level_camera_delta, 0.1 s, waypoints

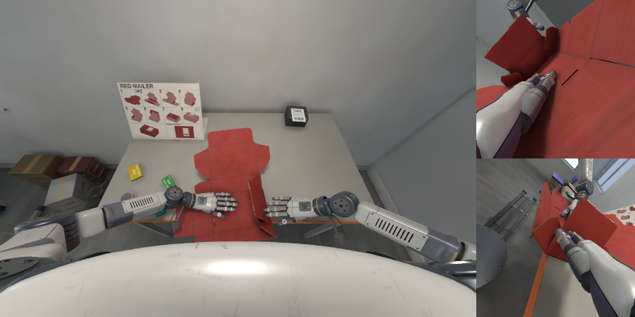R 211 676 164, -8 100 2, -99 -8 14, 30, tips 55 104 74, 27 143 97, 8 154 101, -18 145 98, -40 123 85. L -96 763 221, 37 93 7, -93 36 4, 29, tips 56 -104 75, 26 -143 97, 5 -153 102, -18 -145 97, -40 -123 85. Base. Head 0 56. Camera 1496, 0 83 56, 100 0 0

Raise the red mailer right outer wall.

R570490480500509505498t500500500i500501500m491496503r500500499l500499500 L498506496501503505485t500500500i504506506m504506506r500501500l500500500 B500500500 E495500
